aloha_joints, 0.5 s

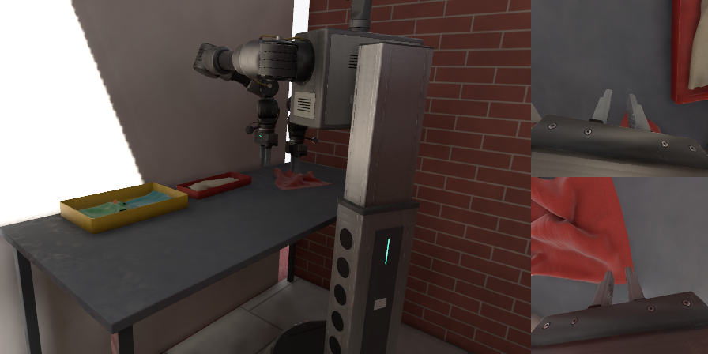R joints 83 6 -110 93 -69 -9 86, 464 -52 79, 1 0 -100, -100 -2 -1, 22. L joints 93 17 -114 126 -69 -11 108, 379 136 141, -1 0 -100, 100 4 0, 28. Torso joints 801. Base. Camera -906 758 448, 87 -43 -25, -43 -90 4
[1.616, 0.297, -1.994, 2.193, -1.208, -0.193, 1.892, 0.25, 1.444, 0.101, -1.924, 1.630, -1.210, -0.155, 1.500, 0.20, 0.801, 0.000, 0.000, 0.000]

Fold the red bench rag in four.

[1.550, 0.148, -1.997, 1.903, -1.164, -0.149, 1.719, 0.25, 1.499, 0.315, -1.941, 1.762, -1.194, -0.143, 1.339, 0.23, 0.802, 0.000, 0.000, 0.000]
